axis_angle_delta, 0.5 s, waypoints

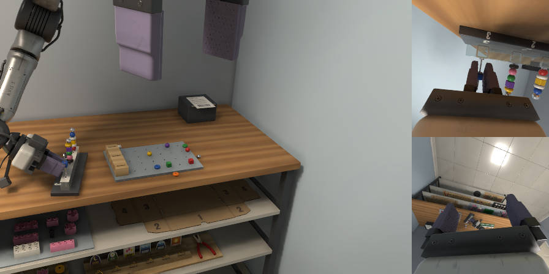R 632 -125 528, 0 0 -100, 0 -100 0, 94. L 31 99 66, 57 63 -53, -74 67 0, 13. Base. Camera 855 -385 610, -54 73 -43, 78 62 8

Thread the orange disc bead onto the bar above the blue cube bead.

left position: 0.0 0.0 1.7; gripper: 2.8
